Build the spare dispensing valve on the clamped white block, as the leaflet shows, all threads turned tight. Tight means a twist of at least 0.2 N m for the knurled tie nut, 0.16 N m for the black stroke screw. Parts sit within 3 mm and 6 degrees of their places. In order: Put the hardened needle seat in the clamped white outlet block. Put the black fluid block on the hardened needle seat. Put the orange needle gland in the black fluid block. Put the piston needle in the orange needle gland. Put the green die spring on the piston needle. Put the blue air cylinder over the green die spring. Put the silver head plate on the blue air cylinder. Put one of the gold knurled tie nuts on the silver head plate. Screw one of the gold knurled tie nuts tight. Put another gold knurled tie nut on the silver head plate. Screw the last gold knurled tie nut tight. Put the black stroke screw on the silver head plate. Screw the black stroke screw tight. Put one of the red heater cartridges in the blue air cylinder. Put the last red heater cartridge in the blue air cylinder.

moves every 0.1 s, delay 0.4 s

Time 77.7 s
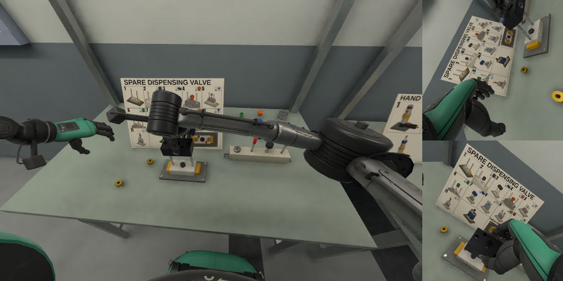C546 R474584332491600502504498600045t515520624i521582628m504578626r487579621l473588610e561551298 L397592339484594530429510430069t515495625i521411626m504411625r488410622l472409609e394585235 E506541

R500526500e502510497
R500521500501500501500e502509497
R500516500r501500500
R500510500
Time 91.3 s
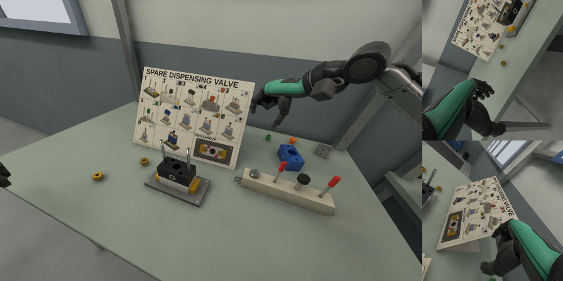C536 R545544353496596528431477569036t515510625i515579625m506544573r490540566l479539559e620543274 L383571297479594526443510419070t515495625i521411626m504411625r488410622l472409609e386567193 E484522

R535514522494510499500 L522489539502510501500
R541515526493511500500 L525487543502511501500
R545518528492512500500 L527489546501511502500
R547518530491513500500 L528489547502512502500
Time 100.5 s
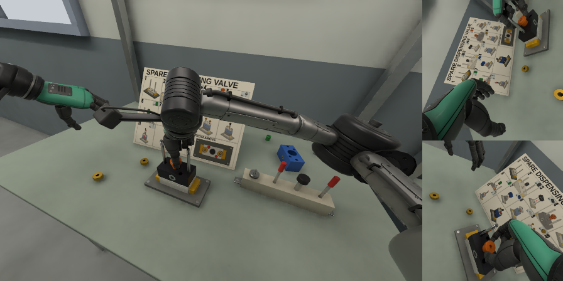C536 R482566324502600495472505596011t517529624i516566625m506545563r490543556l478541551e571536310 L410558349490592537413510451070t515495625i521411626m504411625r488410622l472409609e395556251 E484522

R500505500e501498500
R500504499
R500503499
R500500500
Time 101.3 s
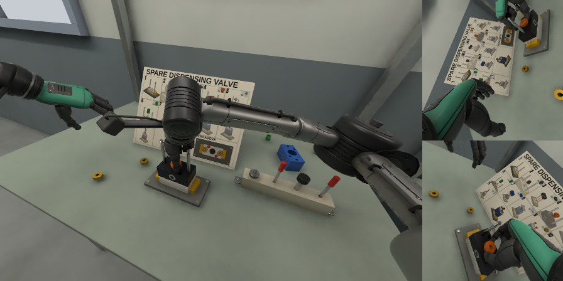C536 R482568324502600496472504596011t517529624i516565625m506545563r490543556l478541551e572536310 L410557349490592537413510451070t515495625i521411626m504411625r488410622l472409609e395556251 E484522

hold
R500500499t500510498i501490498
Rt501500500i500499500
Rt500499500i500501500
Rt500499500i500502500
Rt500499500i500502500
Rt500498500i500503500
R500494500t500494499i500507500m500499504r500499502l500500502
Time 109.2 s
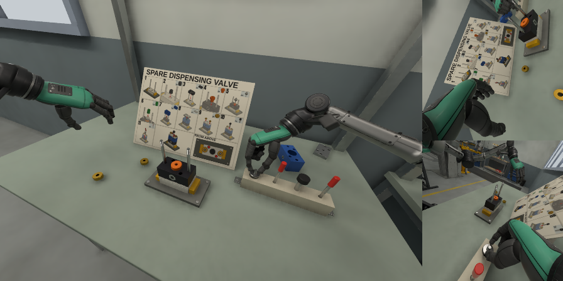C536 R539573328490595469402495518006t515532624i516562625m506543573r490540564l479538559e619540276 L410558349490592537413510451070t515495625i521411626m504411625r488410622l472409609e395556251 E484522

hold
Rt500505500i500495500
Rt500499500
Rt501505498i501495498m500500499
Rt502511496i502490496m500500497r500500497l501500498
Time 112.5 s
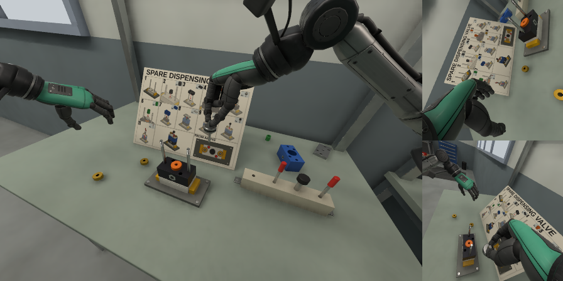C536 R502534325470594486445495583000t515537624i516557625m506545563r490543556l478542551e604531294 L410558349490592537413510451070t515495625i521411626m504411625r488410622l472409609e395556251 E484522

R473517497501516500500
R481530498500512500500e482502509
R491539498500507500500e496511504
R499538499e505514500
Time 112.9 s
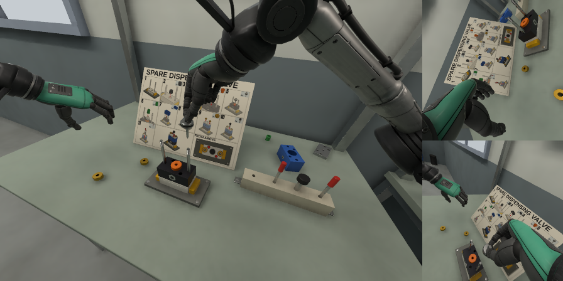C536 R489532325467594496470493595000t515537624i516557625m506545563r490543556l478542551e591526302 L410558349490592537413510451070t515495625i521411626m504411625r488410622l472409609e395556251 E484522

R501529500
R501517499
R500507499
hold
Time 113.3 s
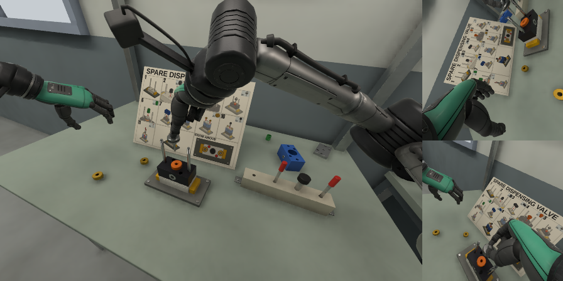C536 R483545324467594501484493599000t515537624i516557625m506545563r490543556l478542551e583527306 L411557349490592537413510451070t515495625i521411626m504411625r488410622l472409609e395556251 E484522

hold
hold
R500500500
R500502500500499501500
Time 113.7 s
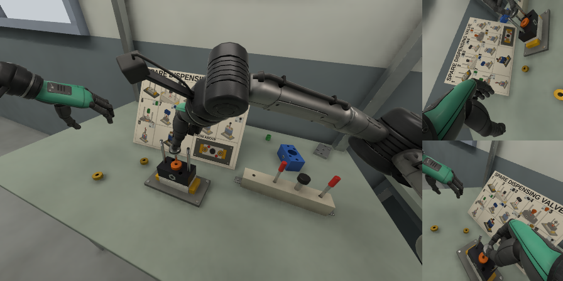C536 R483551324467594502484493599000t515537624i516557625m506545563r490543556l478542551e585530306 L410557349490592537413510451070t515495625i521411626m504411625r488410622l472409609e395556251 E484522

R500504499
R501504499
R501503499
R500502500
R500502500
R500503500
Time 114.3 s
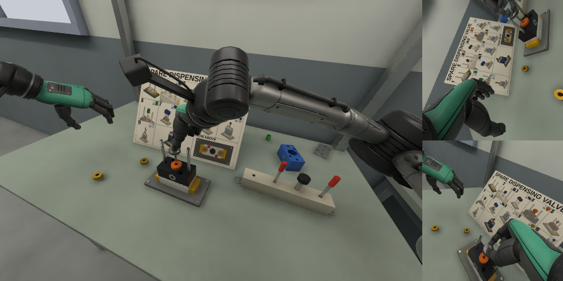C536 R482552324466594501484493598000t515537624i516557625m506545563r490543556l478542551e585531306 L410557349490592537413510451070t515495625i521411626m504411625r488410622l472409609e395556251 E484522

R500503499
R500504499
R500504500
R500505500
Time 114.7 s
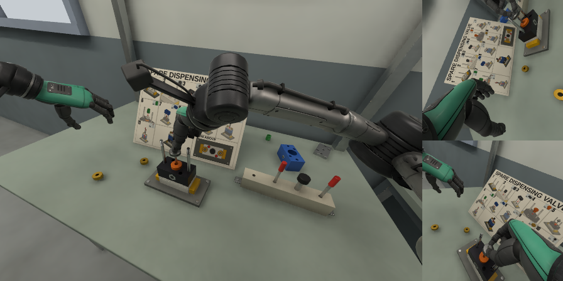C536 R483554324466594501484493598000t515537624i516557625m506545563r490543556l478542551e586532306 L410557349490592537413510451070t515495625i521411626m504411625r488410622l472409609e395556251 E484522

R500505500
R500505499
R501505500
R501505500
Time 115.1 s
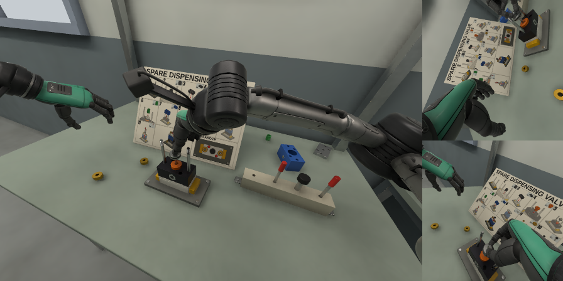C536 R483556324466594501484493598000t515537624i516557625m506545563r490543556l478542551e586533306 L410557349490592537413510451070t515495625i521411626m504411625r488410622l472409609e395556251 E484522

R500505500
R500505499
R500505499
R500505500
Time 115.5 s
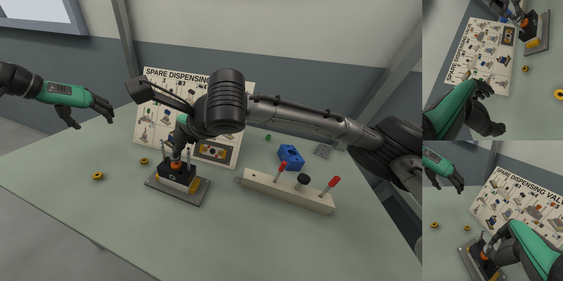C536 R483558324466594501484493598000t515537624i516557625m506545563r490543556l478542551e586534305 L410557349490592537413510451070t515495625i521411626m504411625r488410622l472409609e395556251 E484522

R500505500
R500505499
R500504499
hold
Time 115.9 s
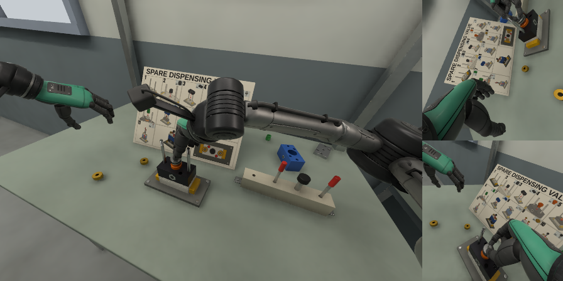C536 R483560324466594501484493598000t515537624i516557625m506545563r490543556l478542551e586535305 L410557349490592537413510451070t515495625i521411626m504411625r488410622l472409609e395556251 E484522

hold
Rt501510497i501491497
R500500500500499500500t500503499i500497499
Rt500499500i500501500
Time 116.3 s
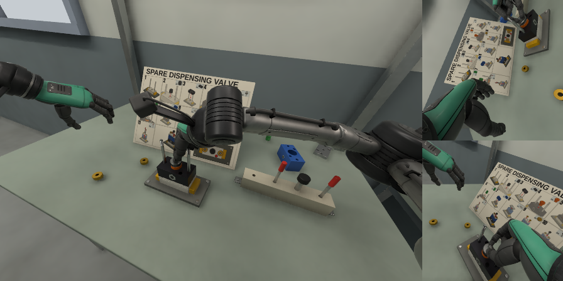C536 R482562324466594501484493598000t515537624i516557625m506545563r490543556l478542551e587536305 L410557349490592537413510451070t515495625i521411626m504411625r488410622l472409609e395556251 E484522

R500499500500500500500t500499500i500501500
R500490500t500498500i500501500
R500477500t500498500i500502500e497487501
R500462499t500495500i499504500m500500502r500499501l500499501e495480501
R503453500m500497504r500499502
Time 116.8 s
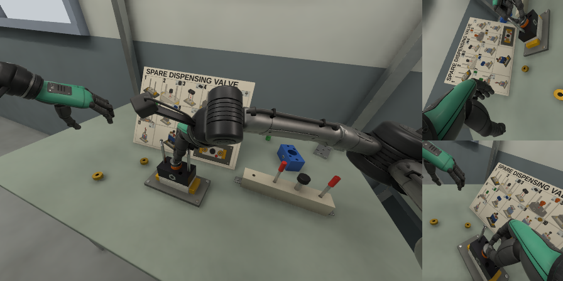C536 R482562324466594501483493598001t515536624i516559625m506544563r490543556l478542551e587536305 L410557349490592537413510451070t515495625i521411626m504411625r488410622l472409609e395556251 E484522

R516457503503502498500i499503500m500499507r500498506l501498505
R531468507505503495500t500498500m500500504r500499504l501499504
R544484511507504493500i500501500m500500503r500497504
R551497513508505492500m500500502r500499505l500500502
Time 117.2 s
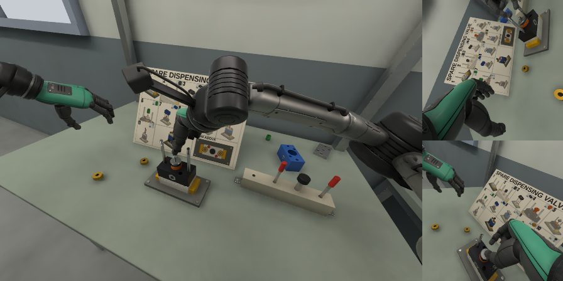C536 R483552324466594501483493598006t515532624i515562625m506544564r490542557l478541551e586532306 L410557349490592537413510451070t515495625i521411626m504411625r488410622l472409609e395556251 E484522

R554504513508505492500m500500502e538503474
R553505515508505492500m500500502l500500502e540503470
R552506518507505493500m500500502l500500502
R551507521506505495500m500500502
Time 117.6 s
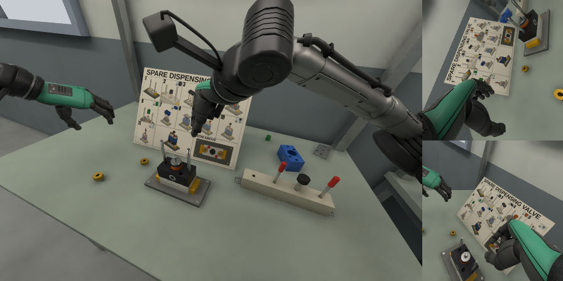C536 R496541328473596510487486598009t515529624i515565625m506543569r490540562l479540555e592527302 L410558349490592537413510451070t515495625i521411626m504411625r488410622l472409609e395556251 E484522

R549509525504505497500m500500502
R547511529502504498500m500501502l501500501
R544513533500503500500
R542514536499503502500m500501501
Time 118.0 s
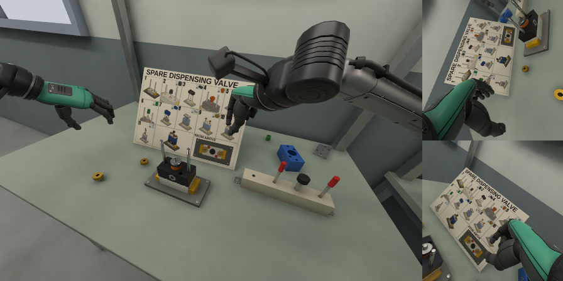C536 R519543335484596522492477597009t515529624i515565625m506542572r490540566l478539558e608529291 L410558349490592537413510451070t515495625i521411626m504411625r488410622l472409609e395556251 E484522

R539515539498503503500
R537516541497503504500
R536516542496503505500
R536516543496503506500
